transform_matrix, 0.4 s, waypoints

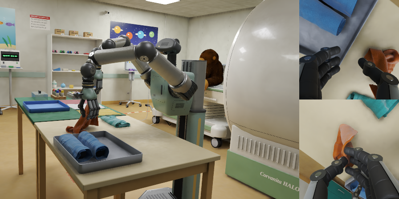R 538 -45 1023, 7 -5 -100, -85 52 -9, 2, tips 0 -11 145, 23 0 144, 0 8 148, -23 -3 144. L 600 160 934, -1 0 -100, 58 -81 0, 36, tips 0 28 145, 23 -26 146, 0 -26 146, -23 -26 146. Base. Camera 807 1523 1233, -37 -92 -15, -93 37 5
right matrix: -0.518 -0.852 0.073 0.538 -0.855 0.516 -0.047 -0.045 0.002 -0.087 -0.996 1.023; gripper: 0.002; thumb: 0.000 -0.011 0.145; index: 0.023 0.000 0.144; middle: 0.000 0.008 0.148; ring: -0.023 -0.003 0.144
left matrix: 0.812 0.584 -0.007 0.600 0.584 -0.812 -0.003 0.160 -0.008 -0.002 -1.000 0.934; gripper: 0.036; thumb: 0.000 0.028 0.145; index: 0.023 -0.026 0.146; middle: 0.000 -0.026 0.146; ring: -0.023 -0.026 0.146
base: 0.000 0.000 0.000

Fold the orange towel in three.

right matrix: -0.518 -0.852 0.074 0.538 -0.855 0.516 -0.047 -0.045 0.002 -0.088 -0.996 1.023; gripper: 0.000; thumb: 0.000 0.002 0.139; index: 0.023 -0.002 0.144; middle: 0.000 -0.003 0.144; ring: -0.023 -0.004 0.143
left gripper: 0.037
